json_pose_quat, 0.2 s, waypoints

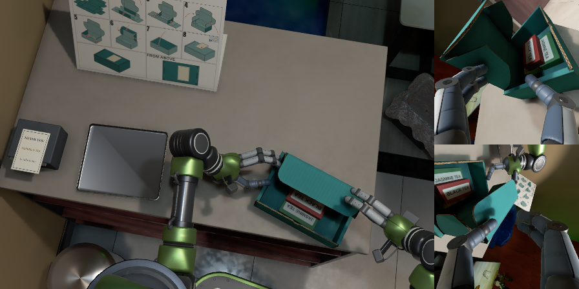R 440 -92 245, 38 85 -36, -2 40 92, 33, tips 0 -25 145, 12 26 146, -12 26 146. L 473 107 122, 30 -92 -25, -52 7 -85, 64, tips 0 41 145, 12 -40 147, -12 -40 147. Base. Camera 134 137 1365, 28 9 -96, 33 -94 0
{"right": {"position": [0.440, -0.092, 0.245], "rotation": [0.167, 0.096, 0.820, 0.539], "gripper": 0.033, "thumb": [0.000, -0.025, 0.145], "index": [0.012, 0.026, 0.146], "middle": [-0.012, 0.026, 0.146]}, "left": {"position": [0.473, 0.107, 0.122], "rotation": [0.052, 0.311, -0.728, 0.609], "gripper": 0.064, "thumb": [0.000, 0.041, 0.145], "index": [0.012, -0.040, 0.147], "middle": [-0.012, -0.040, 0.147]}, "base": [0.000, 0.000, 0.000]}

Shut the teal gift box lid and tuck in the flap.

{"right": {"position": [0.421, -0.087, 0.225], "rotation": [0.165, 0.137, 0.810, 0.546], "gripper": 0.038, "thumb": [0.000, -0.029, 0.146], "middle": [-0.012, 0.027, 0.146]}, "left": {"position": [0.466, 0.109, 0.118], "rotation": [0.024, 0.270, -0.721, 0.637], "gripper": 0.089, "thumb": [0.000, 0.064, 0.143], "index": [0.012, -0.041, 0.147]}}
